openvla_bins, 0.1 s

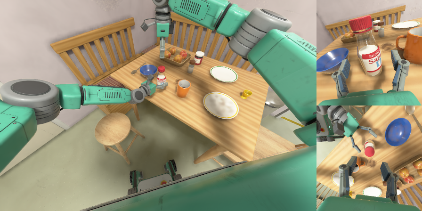R 19 -275 548, 0 60 80, 1 -80 60, 62. L 7 -160 677, 58 -53 62, 81 47 -36, 98. Base. Head -14 53. Camera 516, 0 -60 -80

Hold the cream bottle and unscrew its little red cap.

128 128 128 128 128 128 137 131 125 133 128 128 128 215 128 128 128 128 128
